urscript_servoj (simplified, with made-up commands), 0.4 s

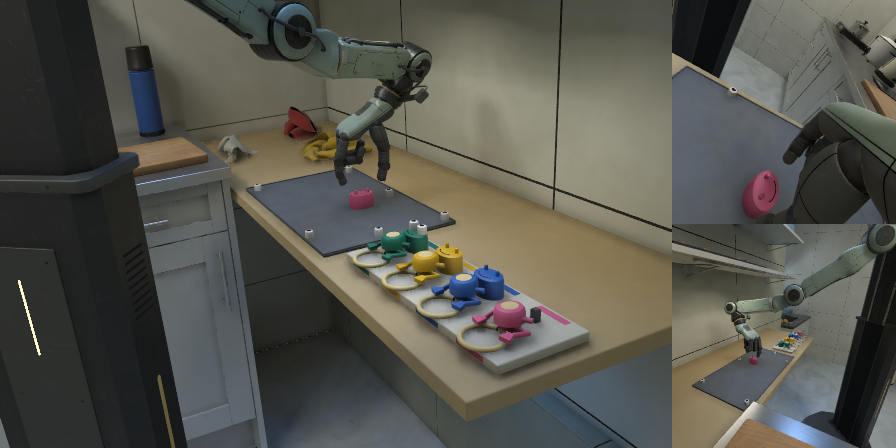R joints 33 48 32 18 -114 -149, 547 -252 75, -3 2 -100, -49 87 3, 44, tips 19 13 149, 20 99 150, 8 52 89, -13 48 80. Torso joints 771. Base. Camera -778 -619 493, 89 29 -36, 28 -96 -8
servoj([0.5717, 0.8295, 0.5588, 0.3137, -1.9884, -2.6053])
rq_move(158)
set_thumb([0.019, 0.013, 0.149])
set_index([0.020, 0.099, 0.150])
set_middle([0.008, 0.052, 0.089])
set_ring([-0.013, 0.048, 0.080])
set_torso([0.771])
set_base([0.000, 0.000, 0.0000])

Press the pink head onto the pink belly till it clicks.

servoj([0.5725, 0.8022, 0.5731, 0.3073, -1.9606, -2.6321])
rq_move(157)
set_thumb([0.020, 0.013, 0.149])
set_base([0.000, 0.000, -0.0001])
